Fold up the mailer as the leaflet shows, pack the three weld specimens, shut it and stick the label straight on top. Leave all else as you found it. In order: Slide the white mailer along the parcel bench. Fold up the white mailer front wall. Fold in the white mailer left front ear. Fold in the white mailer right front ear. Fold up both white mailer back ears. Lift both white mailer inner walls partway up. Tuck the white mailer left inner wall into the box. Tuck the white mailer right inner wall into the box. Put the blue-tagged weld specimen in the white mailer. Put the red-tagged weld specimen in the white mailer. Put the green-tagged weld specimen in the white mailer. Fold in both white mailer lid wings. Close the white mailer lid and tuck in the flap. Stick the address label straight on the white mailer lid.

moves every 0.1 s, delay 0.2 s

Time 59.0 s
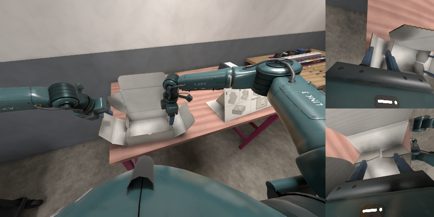C545 R510612346498600501519502402077e578537319 L436598336509589545596481519035e376524262 E492545

L484520498502499492500
R501509499499500500497 L494508500
L499501501500500500500
R501509499499500500497 L500501501
hold
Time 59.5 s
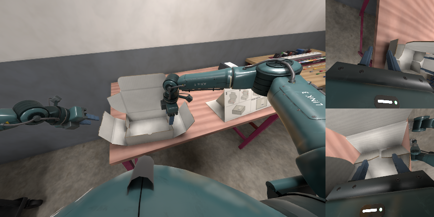C545 R510612346499600501519501402068e578537319 L418605333528582550589459518040e369534245 E492545

R502509500500500500497
hold
R501509500 L501501501
L501501502
L501501502
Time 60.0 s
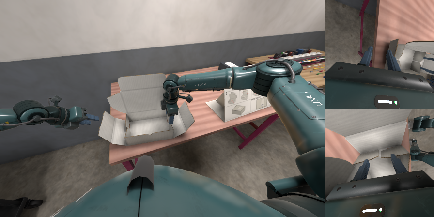C545 R510612346498600501519501402061e578537319 L418605333528582549589459518040e369534245 E492545

hold
R501509500499501500497
hold
R501509500500500499500
hold
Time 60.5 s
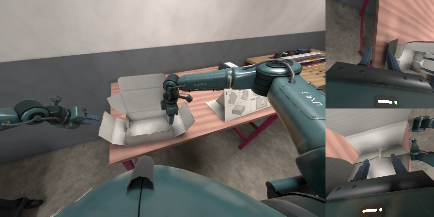C545 R510612346498600501519501402061e578537319 L419605334528582549589459518040e369534245 E492545

hold
L504510502500500497504
L509519503500500495500
L513525504501501494500
L516526504501501493500
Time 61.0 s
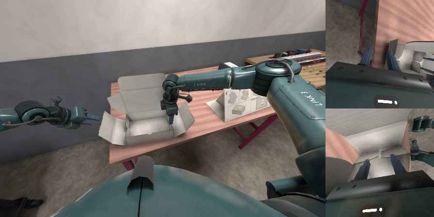C545 R510612346499600501519501402058e578537319 L419606334530582550589457518041e369534246 E492545

L520515504501500493500
L525500506501500495500
L529490507500500500500
L532487506499500503500
L534489507499500504500
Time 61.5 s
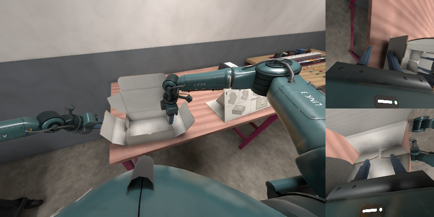C545 R510612346499600501519501402058e578537319 L429615336539577551583447516044e371538253 E492545

L535494507499500503500
L532500507500500499500
L529504506501500494497
L523505505501500497500
L521505504500501502500
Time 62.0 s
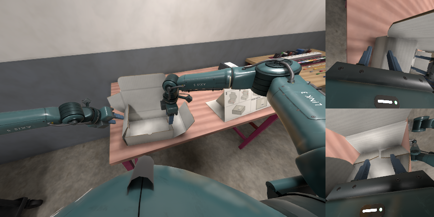C545 R510612346499600501519501402058e578537319 L447610339536579550585451517044e377538265 E492545

R501509500499500501500 L518508503497501509500
L512511502496501515500e520496528
L506513501496501518500e521492528
Re499501500 L502516501496500518496
L500520501496500519500
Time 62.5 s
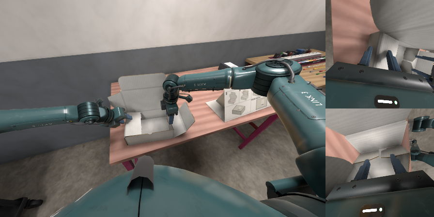C545 R510612346499600501519501402059e578537319 L455613341528583549590459518041e383540275 E492545

L498522501496500519500
L498524500496500517500
L497522500496500515496
L495515500497500512500
L494508500498500509496
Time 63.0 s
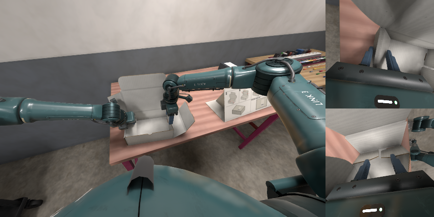C545 R510612346499600501519501402059e578537319 L456621341502590544598489519037e396540288 E492545

L493502500
L493500500499500502496
hold
L498499501500500500496
hold
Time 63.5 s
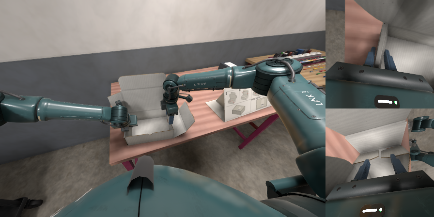C545 R510612346499600501519501402059e578537319 L454625340487590541598505519025e400540291 E492545

L499500501500500500496
hold
L499501501500500500496
hold
L500500501500500500496
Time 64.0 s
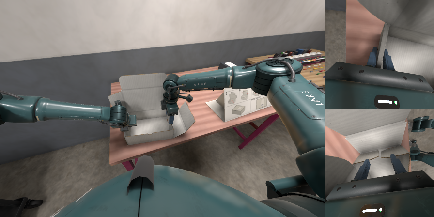C545 R510612346499600501519501402059e578537319 L453625340487590541598505518017e400540291 E492545

L500500501
L501501501499500501497
hold
hold
hold
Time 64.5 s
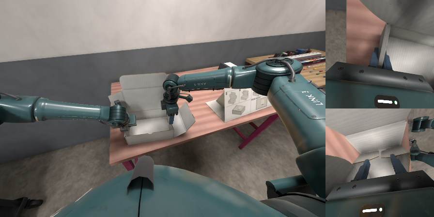C545 R510612346499600501519501402059e578537319 L453625340488590542598504518009e399540291 E492545

L500501501500499499500
L501500501500499495500
L501498501501500492500
L501497500501500491500
R501508500500500500504
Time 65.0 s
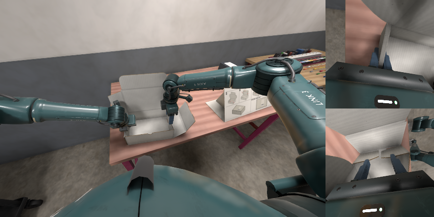C545 R510612346499600501519501402059e578537319 L453625340490590542598502519009e398541290 E492545

R502506500 L500496500500500498500e499496499
R503505500 L500497501499501502500e503492503
R502503500 L499498501499501504500
L499501500499500503500
L499503499499500502500
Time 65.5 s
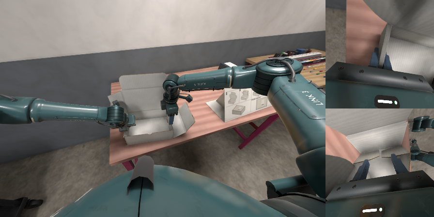C545 R510612345499600501519501402063e578537319 L453625340491590542598501519009e398539290 E492545

R500503499
hold
hold
L499508499499499502500
L500515500
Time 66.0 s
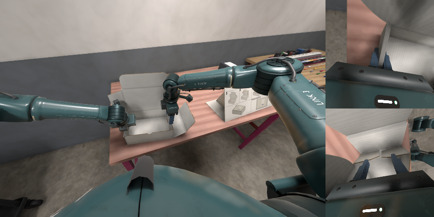C545 R510612346499600501519501402063e578536318 L453624340489590542598504518009e399539290 E492545

L500517500
L500518500
L500522500
L500524500
L500526500
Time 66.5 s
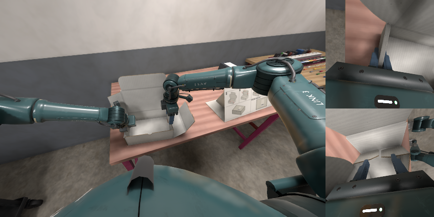C545 R510612346499600501519501402063e578537319 L453626341491590542598502518009e398541291 E492545

L500527500
L500528500
L500528501498499504513
hold
L500524501
hold
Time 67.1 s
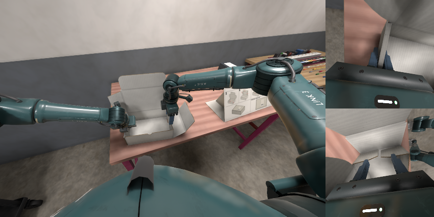C545 R510612346499600501519501402063e578537319 L453628340491591540598502518017e399541291 E492545

hold
L499518504
L498518504
hold
L498516504506498504514
L499510505
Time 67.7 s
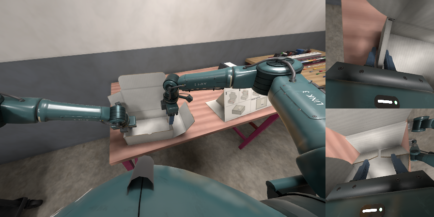C545 R510612346499600501519501402063e578537319 L453628340491593536598503517022e400541291 E492545

L501501505506498503533
L504493505505498505500e510495507
L507487505504498508500
L505489503503499506500
R501503501
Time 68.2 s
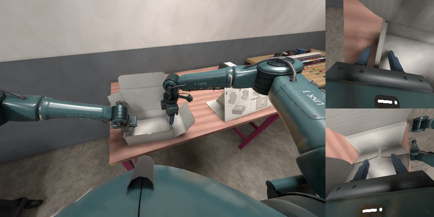C545 R510612345499600501519501402063e578536319 L454626340486591538598508518055e401540292 E492545

hold
L500501501
hold
R500502501 L499501501500500500497
R500497500 L497505502500501497500
R500491500500501500497 L494508502501501495500
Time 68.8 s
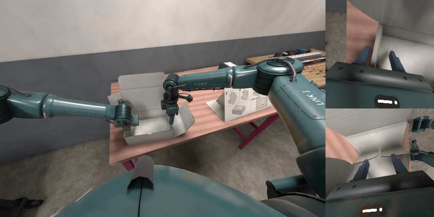C545 R510612345499600501519501402063e578536319 L455624340482590540598511519056e404539293 E492545

R500482500 L493509501501501496497
R500478501500497499496 L495509499
R502484503505483497500 L498508500500500500497
R503493506510468495496 L499509500
R503497508511461494500 L498508500501500500497
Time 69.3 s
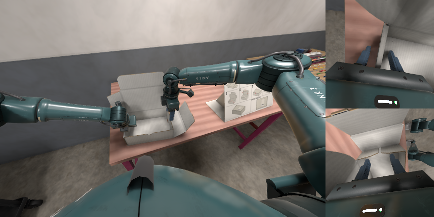C545 R510604346500600502524502403056e579533318 L452627341488590541598505518047e400541291 E492545

R503497508511460494496
R503497508512461494500 L498507500501500501497
R503497508512461495496e512491495
R503496508512460495500e513490494 L498507501502500500497
R505495508512461495500
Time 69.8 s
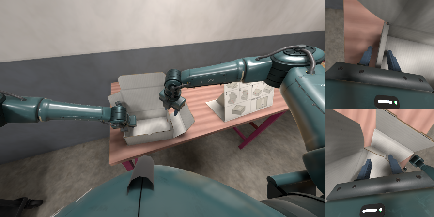C545 R512602349501597526583514446044e581529317 L453628341488591539598506517041e400541291 E492545

R510494508512462496500 L497506501503500501497
R519494509511465498500
R534493509506478504500 L497507501502500501497
R547493510501492509500e555505463 L498507501
R553497510498499512500e552508458 L498506501503500501497
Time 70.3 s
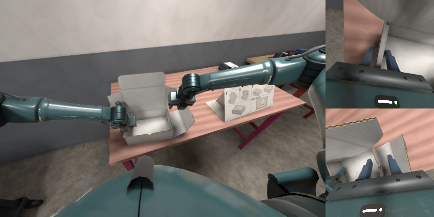C545 R519598354482589542598513514044e595526311 L453628341488591539598505517032e400541291 E492545

R551503509497500514500e544513458
R538516507497500515500 L498507501502500501497
R524526505498500513500
R512519503499500507500 L498507501502500500497
hold
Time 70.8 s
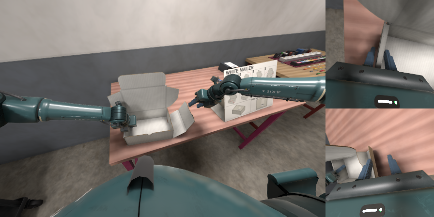C545 R544601358459583538591537517044e619533291 L452628341488591539598505517026e400541291 E492545

R499501501500500500496 L497506501503500501497
hold
hold
hold
hold
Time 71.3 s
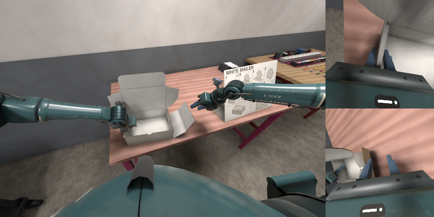C545 R546604359456581538590541517040e621535288 L453628341488591539598505517020e400541291 E492545

hold
R495508500499500502504
R489517499499500505500
R485524499499500507500
R481524499499500507500
R476512497499500506500
R472497496499500504500e490499512
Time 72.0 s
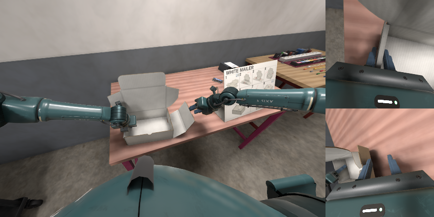C545 R542611358450579537587547516044e620538291 L453628341488591539598505518020e400541291 E492545

R469488495500500501500e488492514
R468486495500500497500
R466489494500500496500
R465493494501500496500
R468499495500499501500
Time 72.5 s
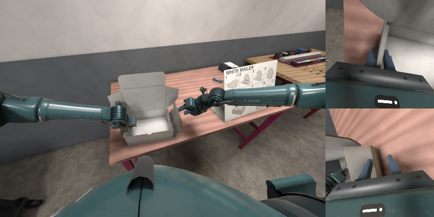C545 R527610356447577536585551515044e613538298 L452628341488591539598505518020e400541291 E492545

R471503495498499506500
R477504496499500503500
R479505496500500498497e484502512
R483508496501499491500e477496516
R489510497502499485496e473495517
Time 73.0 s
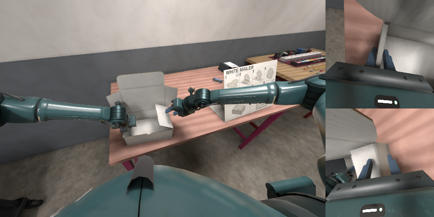C545 R510609353447576536584551515043e605540305 L452627341488591539598505517020e400541291 E492545

R494513499503500482500
R498516500503500482500
R500519500503500481500
R502521501502500481500
R502522501502500483500
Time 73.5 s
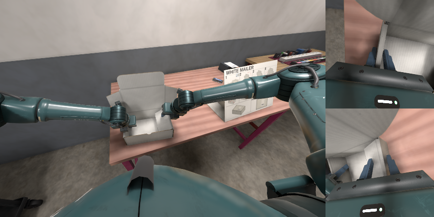C545 R506613352467585540594529517038e592538314 L452627341488591539598505517020e400541291 E492545

R503521501502500485496
R504514501502500488500e480499506
R506506502501500491496
R506501502
R506499502500500498496
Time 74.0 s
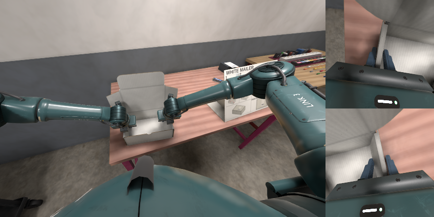C545 R507623352493589544598498518031e577539319 L452628341488591539598505517020e400541291 E492545

hold
R505500503500501499496
hold
R504501503501501498496
hold
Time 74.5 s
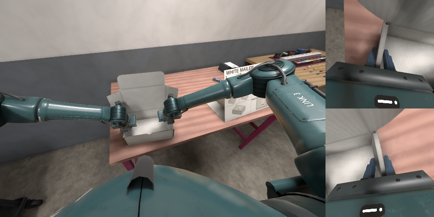C545 R508623352494590544598497518025e577539319 L452628341488591539598505517020e400541291 E492545

R504501503501501498496
hold
R504501503501501497496
R503501503
R503502503501501496496
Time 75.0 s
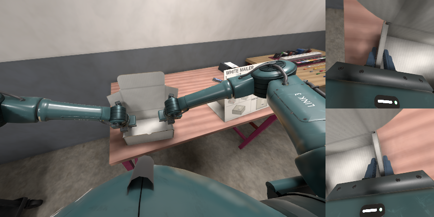C545 R508623352493590544598499518019e578539319 L452628341488591539598505517020e400541291 E492545

hold
R503502503501501496496
R502502503501501497500
R502500502500501501496
R501499502499501505500
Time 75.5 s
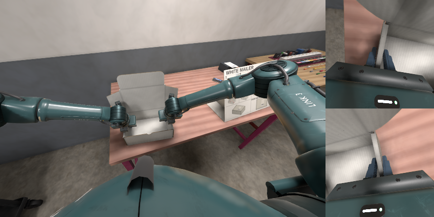C545 R508622352493590544598499518016e578539319 L452628341488591539598505517020e400541291 E492545

R500499502499501507496
R500499502499500506500
R500499502500500500497
R501498502501500495500
R502498501501500493500
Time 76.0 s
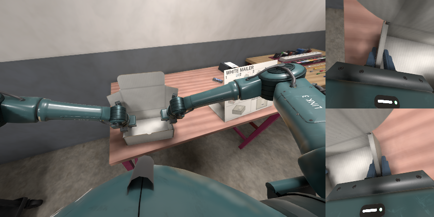C545 R509623352486590542598507518011e583540317 L452628341489591539598505517020e400541291 E492545

R503501501502501493500
R503502501501501495497
R502502502500501497506
R502502502500501497506
hold
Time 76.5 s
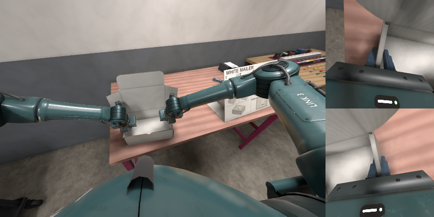C545 R509622352493590544598498518009e579539318 L452628341488591539598505517020e400541291 E492545

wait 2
R500509501500501497509
R500515501
R499517501500501498509e488505503
R499521500e490509502
R499522500500501498509e490511502
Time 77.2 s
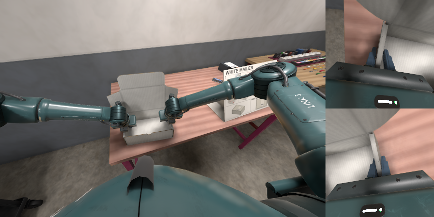C545 R509623353494589544598497518011e578540319 L452627341488591540598505517020e400541292 E492545

R499523500e489514502
R498519500
R498520500
hold
R498519501502501498511
